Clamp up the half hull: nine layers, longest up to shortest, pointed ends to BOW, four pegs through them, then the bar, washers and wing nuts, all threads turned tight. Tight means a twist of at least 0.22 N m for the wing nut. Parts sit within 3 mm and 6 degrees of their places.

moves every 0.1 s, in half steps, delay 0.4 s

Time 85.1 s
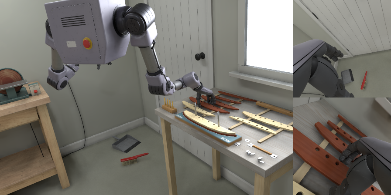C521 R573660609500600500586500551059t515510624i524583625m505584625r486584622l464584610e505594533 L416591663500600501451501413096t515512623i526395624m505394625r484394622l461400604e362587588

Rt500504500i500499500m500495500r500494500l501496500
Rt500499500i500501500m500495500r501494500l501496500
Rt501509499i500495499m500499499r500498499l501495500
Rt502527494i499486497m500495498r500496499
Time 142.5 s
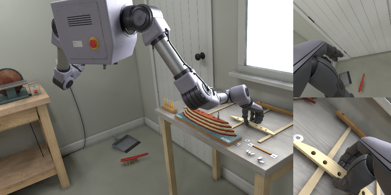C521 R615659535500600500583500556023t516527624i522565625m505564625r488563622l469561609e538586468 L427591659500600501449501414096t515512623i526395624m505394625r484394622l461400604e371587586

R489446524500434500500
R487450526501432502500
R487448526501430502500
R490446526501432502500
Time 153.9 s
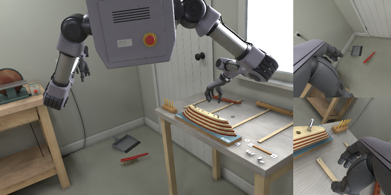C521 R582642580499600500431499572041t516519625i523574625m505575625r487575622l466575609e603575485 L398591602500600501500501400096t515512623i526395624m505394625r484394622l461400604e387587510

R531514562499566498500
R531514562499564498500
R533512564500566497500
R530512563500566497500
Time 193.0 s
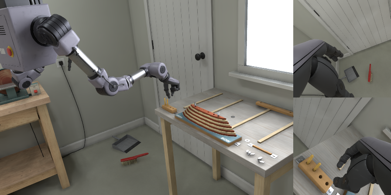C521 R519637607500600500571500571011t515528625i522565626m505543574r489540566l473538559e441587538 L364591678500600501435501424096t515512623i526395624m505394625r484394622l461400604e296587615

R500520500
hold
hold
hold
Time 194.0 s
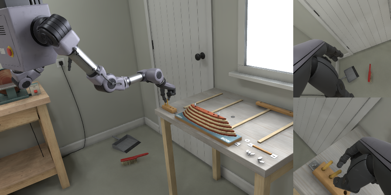C521 R516646612500600500570500571008t515530625i522563626m505543574r489540566l473538559e439586543 L364591678500600501435501424096t515512623i526395624m505394625r484394622l461400604e296587615

Rt500505500i499493499
Rt501504499i500495498
Rt501508497i499491496m500500498r500500498l500500499
Rt502513495i499488494m500500497r500500497l500500497
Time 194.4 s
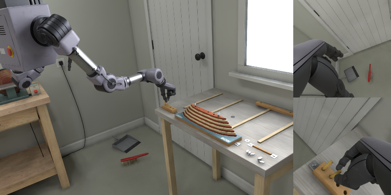C521 R516646612500600500570500571000t515536625i521556626m505543574r489540566l473538559e439586542 L364591678500600501435501424096t515512623i526395624m505394625r484394622l461400604e296587615

R500488500m500500497
R500466500t503513496i499487495m500500497r500500497
R502446499m500500497r500500497l500500498
R502434499m500500497l500500498
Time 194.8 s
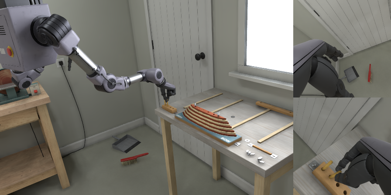C521 R516646612500600500570500571000t514537625i521554626m505543573r489540565l473538559e439586542 L364591678500600501435501424096t515512623i526395624m505394625r484394622l461400604e296587615

R512434483t504512496m500500497r500500497l500500498
R529446456m500500497l500501498
R545462431
R553468419m500500497r500501498l500501498
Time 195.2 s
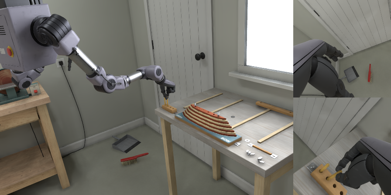C521 R516639612500600500571500571000t513538624i521554626m505543569r489540561l473538556e439587542 L364591678500600501435501424096t515512623i526395624m505394625r484394622l461400604e296587615

R557470417
R558470413
R557472411t505512496m500501499r500501499l500501499
R557472414
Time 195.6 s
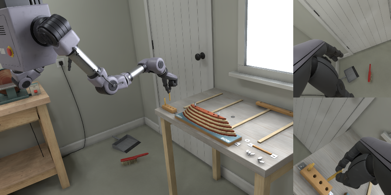C521 R523628602500600500571500571000t513538624i521554626m505543565r489540559l473539553e445588532 L364591678500600501435501424096t515512623i526395624m505394625r484394622l461400604e296587615

R557470414
R558470413
R556472412
R558470413
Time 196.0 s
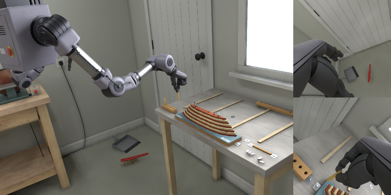C521 R535622584500600500571500571000t514538624i521554626m505544563r488542557l472539552e455586518 L364591678500600501435501424096t515512623i526395624m505394625r484394622l461400604e296587615

R558480413
R557496414t504509497i499490496m500501500r500501499
R557510414t504507498i499491497r500501500
R555518415t504509497i499490496m500500501
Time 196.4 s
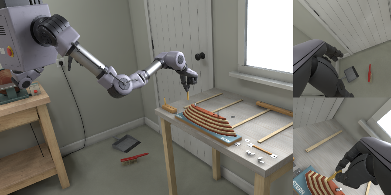C521 R547616566500600500571500571000t514538624i521554626m505544563r488542556l472540551e465579502 L364591678500600501435501424096t515512623i526395624m505394625r484394622l461400604e296587615

R546526430t504510497i499489496
R528534455t503512497i499487495m500500499
R512530480t503513496m500500499
R503516495i499486494r500500499
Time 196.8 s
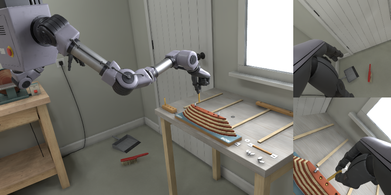C521 R559616548500600500570500571000t515537624i521554626m505545563r488543556l472540551e471571493 L364591678500600501435501424096t515512623i526395624m505394625r484394622l461400604e296587615

hold
hold
hold
R501508504504500499500
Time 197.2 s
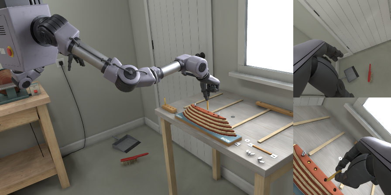C521 R564621540500600500570500571000t515538625i521554626m505545563r488543556l472540551e473570493 L364591678500600501435501424096t515512623i526395624m505394625r484394622l461400604e296587615

R502516506508500501500
R501522502
R501522502
R500522500
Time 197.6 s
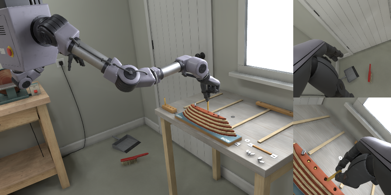C521 R564622540500600500571500571000t515538625i521554626m505545563r488543555l472540551e473570493 L364591678500600501435501424096t515512623i526395624m505394625r484394622l461400604e296587615

R498520501
R498514501
hold
hold
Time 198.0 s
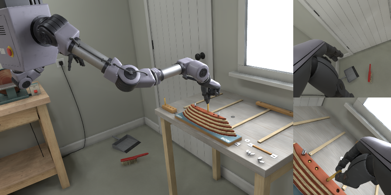C521 R565626541499600504571498571000t515538625i521554626m505545563r488543555l472540551e473570495 L364591678500600501435501424096t515512623i526395624m505394625r484394622l461400604e296587615

hold
Rt502506498i500493497
Rt500499500i500499500
Ri500501500
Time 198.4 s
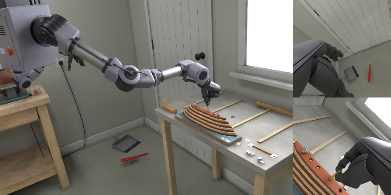C521 R565628541500600504571498571000t515538625i521554626m505545563r488543555l472540551e473570496 L364591678500600501435501424096t515512623i526395624m505394625r484394622l461400604e296587615

R499502498
Rt500499500i500501500
hold
Rt500495500i500505500m500500501r500500501
Rt501493500i501508499m500499505r500498505l500499504
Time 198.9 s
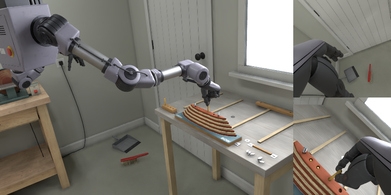C521 R565628541499600504571498571000t514536625i521556626m505545563r488543555l472540551e473570496 L364591678500600501435501424096t515512623i526395624m505394625r484394622l461400604e296587615

Rm500498507r500499505
Rt500497500m500498508r500499505l500499505
Ri500501500m500500506r500499505l500499504
Rm500501504r500499505l500499504
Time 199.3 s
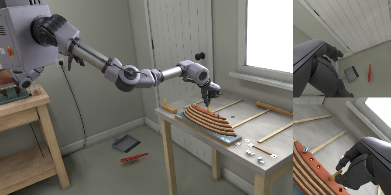C521 R565628541499600504571498571007t515531625i522561626m505544566r488542558l473539553e473570496 L364591678500600501435501424096t515512623i526395624m505394625r484394622l461400604e296587615

R500490500r500499504
R500472500497500500500
R497468492m500500501
R487478480
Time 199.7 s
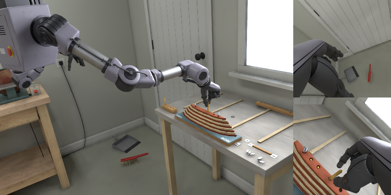C521 R565628541499600504571498571010t515529625i522564626m505543573r489541564l473538558e473570496 L364591678500600501435501424096t515512623i526395624m505394625r484394622l461400604e296587615

R482496474
R488508482
R495516494500500500500
R496528498
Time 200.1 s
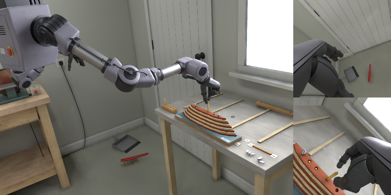C521 R564623539500600502571499571010t515529625i522563626m505544574r489540566l473538559e472570491 L364591679500600501435501424096t515512623i526395624m505394625r484394622l461400604e296587615

R496542498
R497552500
R498554501i500502501
R498552501
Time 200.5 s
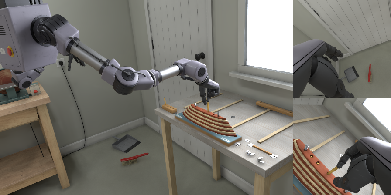C521 R562625536500600502571498571009t515529625i522562625m505544574r489540566l473538559e471571488 L364591678500600501435501424096t515512623i526395624m505394625r484394622l461400604e296587615

R497542500i500503501
R497532500
R497522500
hold
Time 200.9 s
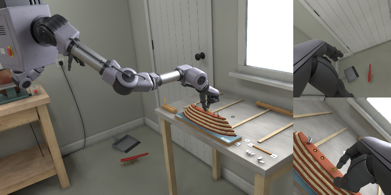C521 R562635536500600502571498571009t515529625i522563626m505544574r489540566l473538559e470572493 L364591678500600501435501424096t515512623i526395624m505394625r484394622l461400604e296587615

hold
hold
Rt500499500i500504501
hold
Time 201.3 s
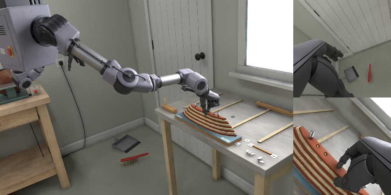C521 R562638537500600503571498571010t515529625i522563626m505544574r489540566l473538559e470573495 L364591678500600501435501424096t515512623i526395624m505394625r484394622l461400604e296587615

R496496498
R496470498i500505501
R488452517i500502500
R475450548i500499499
R456472576i500498499
R445490592i500498500
R443502596i500499500
